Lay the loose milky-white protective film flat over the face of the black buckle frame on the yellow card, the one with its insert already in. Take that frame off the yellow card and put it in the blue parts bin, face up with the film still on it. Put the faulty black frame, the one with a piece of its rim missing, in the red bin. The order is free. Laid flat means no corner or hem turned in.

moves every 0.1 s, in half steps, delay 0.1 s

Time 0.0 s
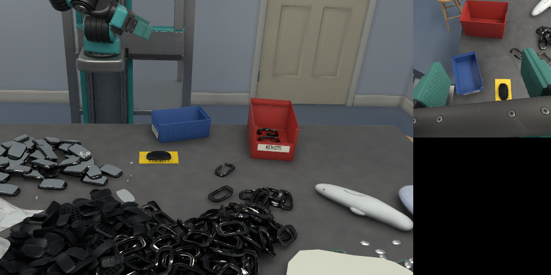C528 R463596590588544517523492403094e405540634

hold
R500506500
R500520500e500518500
R500536500e500536500
R500546500e500546500
R500544500e500544500
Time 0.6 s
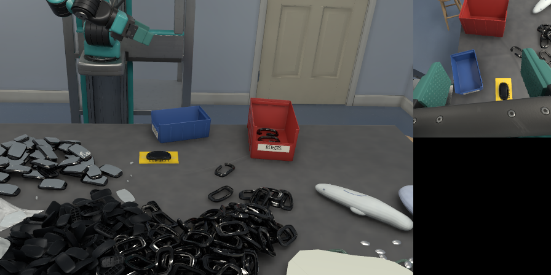C528 R463603590588544517523492403094e405546634

R500540500e500542502
R500524500e500530502
hold
hold
hold
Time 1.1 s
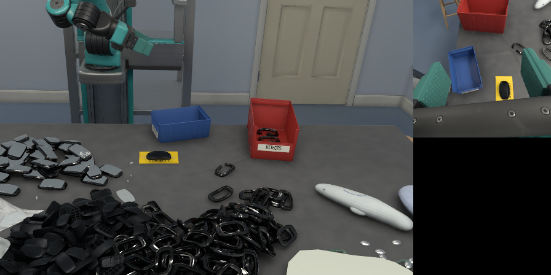C528 R463608590588544517523492403094e405552634

hold
hold
R510522481480490506500
R520546460459478512500
R529566443445468515500
R530572435437464518500
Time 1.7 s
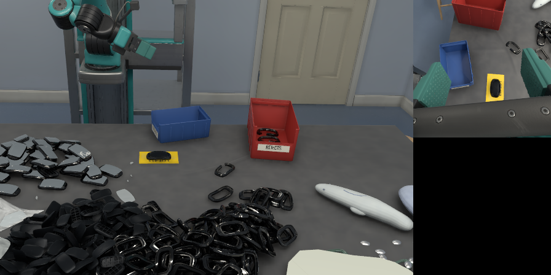C528 R466615584584552517533476409094e408555628

R536578430432460520500
R536576432430456520500
R536574432432454520500
R538574434432450522500
R539568440438448524500
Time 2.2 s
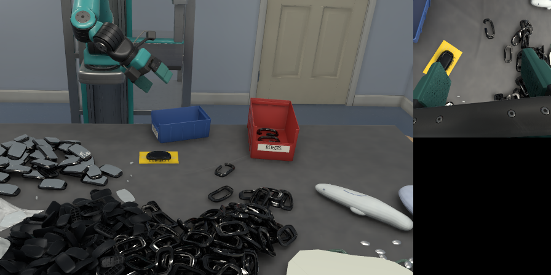C528 R475634567568573509568442456094e418562618

R539568442438446526500
R537562446442444527500
R542560450444440529500
R542556454448440529500
R540554458451438531500
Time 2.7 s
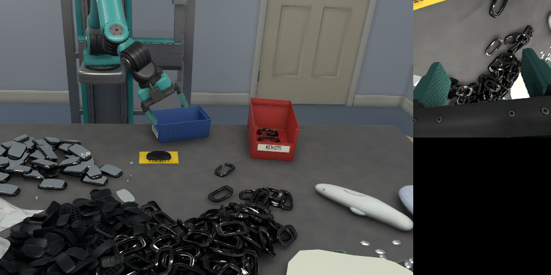C528 R485651553548588497585455527094e432571612

R543550462453436532500
R543548468455436534500
R546544472457434536500
R544540478461434538500
R545538484466434541500
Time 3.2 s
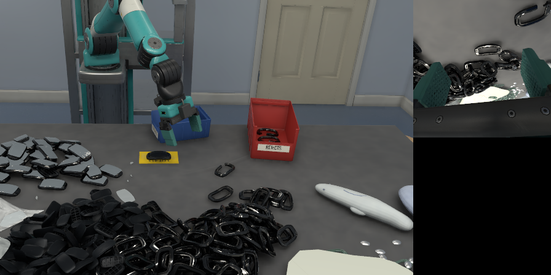C528 R497664544526595482558500581094e447581611

R543534488468434541500
R546532494470432543500
R544528500474432545500
R545526510476434548500
R546524516478434550500
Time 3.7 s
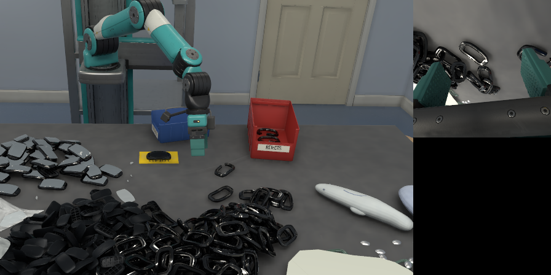C528 R508672542506594466495534594094e463593615

R544522524483434552500
R541520530485434554500
R538518539489436555500
R536514543493440555500
R532512545495446553500
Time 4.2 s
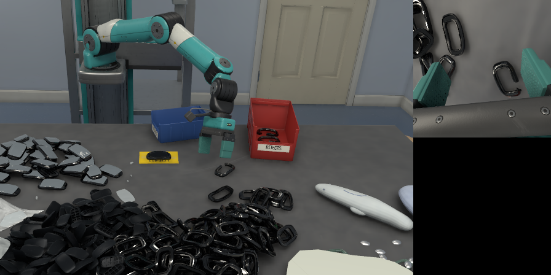C528 R519678550487587452430526566094e478606624

R526510542496454545500
R521510534497464536500
R514506525498474526500
R507504513499486514500
R502500504
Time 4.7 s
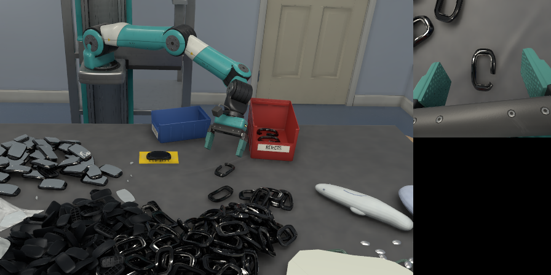C528 R524680559477579444407500538094e485615632

hold
hold
R498512498490500503500
R496526496481498508500
R495540494479498510500
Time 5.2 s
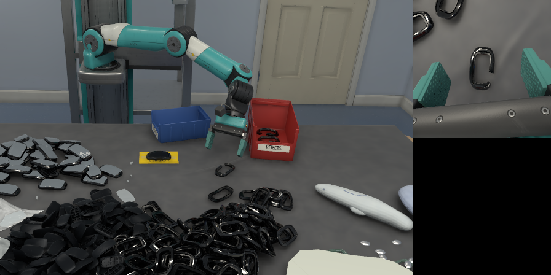C528 R524682559476576440407500537094e486618633

R493544491481498508500
R493546489486498505500
R495540490492498503500
R497532492
R497518494498500500500
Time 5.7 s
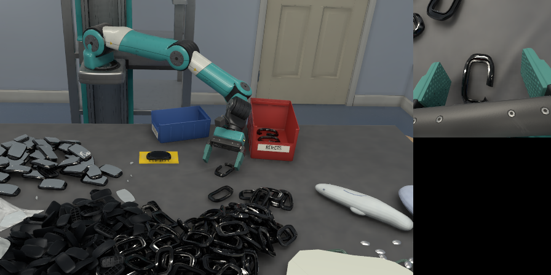C528 R523692556473567431407500536094e488630633

hold
R500502500
hold
hold
R500500500500500500460
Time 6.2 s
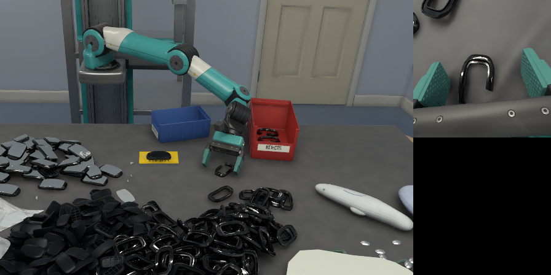C528 R523694556473566430407500536094e488632633

R500500500500500500460
R500500500500500500460
R500500500500500500460
R500500500500500500460
R500500500500500500490
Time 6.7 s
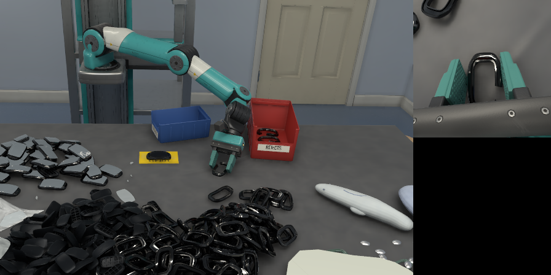C528 R523694556473566430407500536045e488632633

R500496502500500500490
R503472508500500500490
R510442519502498500500
R523420530504492500500
R534414539508484501500
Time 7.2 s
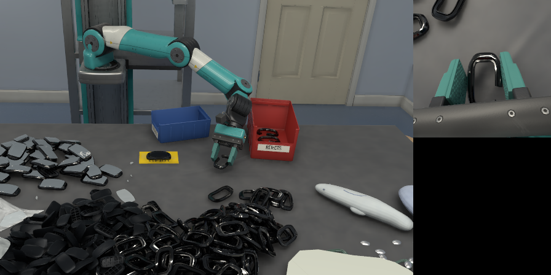C528 R525684559475567430406500533045e488621635

R546414546512476501500
R553422551514470501500
R559424555516466503500
R561430553516466503500
R561440553516466503500
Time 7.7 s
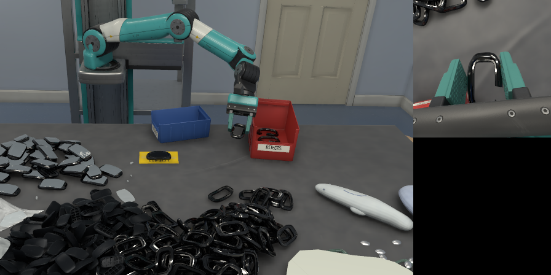C528 R539664573492575435400495507045e486601643

R559450553516464501500
R559462555516464501500
R559472553516466501500
R561484555516466501500
R561494555516464503500
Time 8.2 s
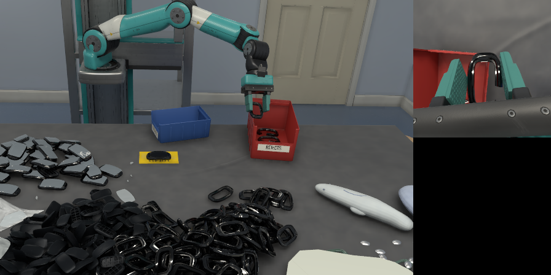C528 R554654587510584447403495475045e485595648

R559504555516464503500
R557510553516466501500
R550510548514470501500
R544510540512474501500
R535508531510480499500
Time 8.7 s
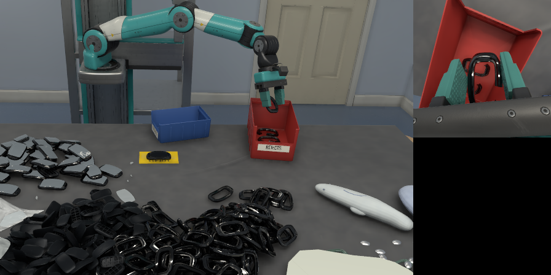C528 R568656600521590463415498447045e488600649

R524504522508486499500
R513504513504492500500
R505502506502496500500
hold
R500500498
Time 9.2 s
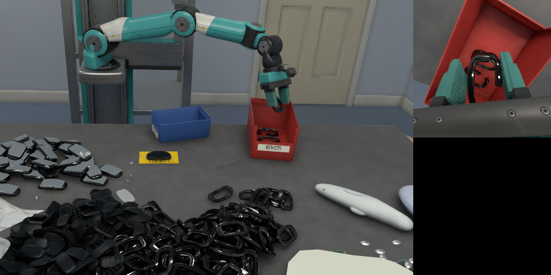C528 R571657604524592468419500441045e489603649

hold
hold
R499526494498500500500
R501556488496502498500
R503582484
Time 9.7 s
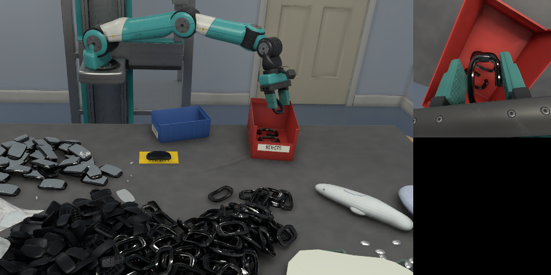C528 R571663602524591466419500442045e489605648

R507586485498500498500
R507594485
R509586487
R507574489500500498500
R505560491
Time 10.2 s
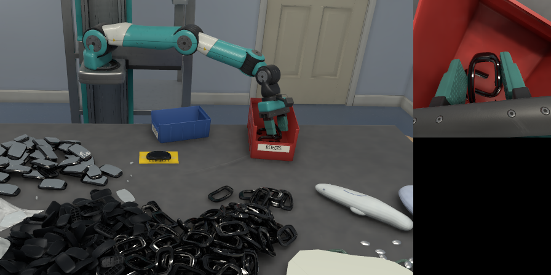C528 R573685599525591466419500442045e492621646

R503544494
R504530496
R502514498
hold
hold
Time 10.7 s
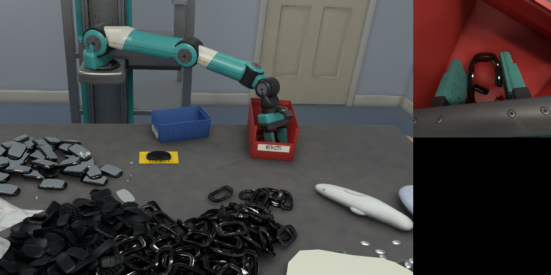C528 R574692598525591466419500442045e492629645

hold
R500500500500500500511
hold
hold
hold
R498482502
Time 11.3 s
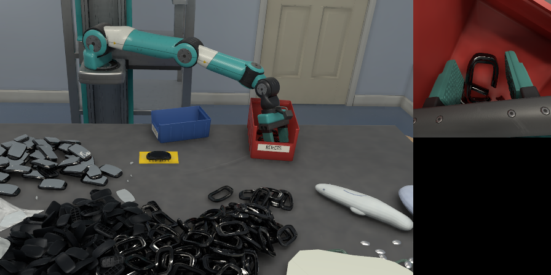C528 R574692598525591466419500442056e492629645

R497454506
R493422511
R491406515
R489394513500502500500
R485390509502506500500
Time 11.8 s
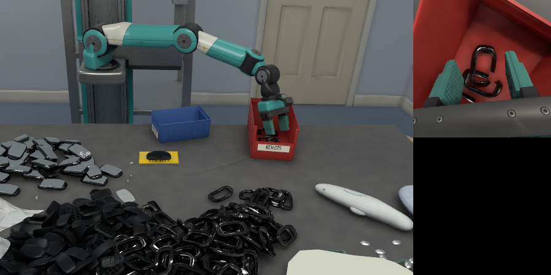C528 R572675600525590465419501442056e490610647

R477408486507522493500
R466444453516548482500
R457474424524568476500
R454490416526576472500
R456496416526576472500
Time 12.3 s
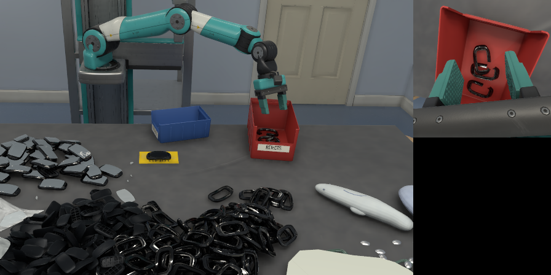C528 R564659590525591468404518477056e484598639

R452496414526578472500
R451496420526576474500
R447492426528576473500
R445490427528576473500
R441490427528576473500
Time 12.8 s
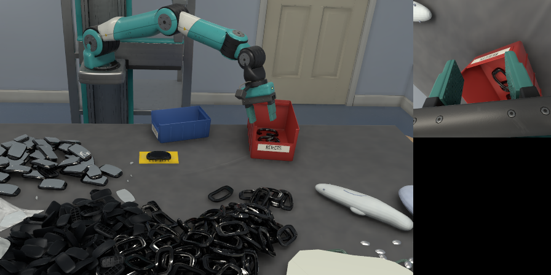C528 R552657569526592472421537549056e475596626

R440492433528576475500
R438492437530576475500
R438494441530574475500
R434492440530578475500
R433492444532578475500
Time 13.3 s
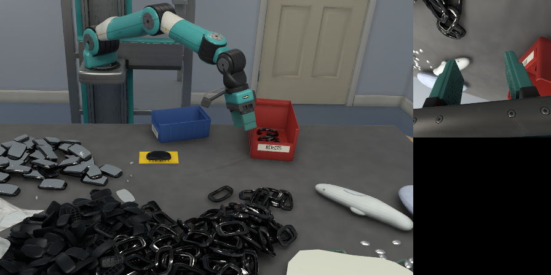C528 R536655552530593477480529594056e464594615

R431494448532576477500
R431498452532574477500
R432500456534574477500
R430502456534576477500
R430504460534574479500
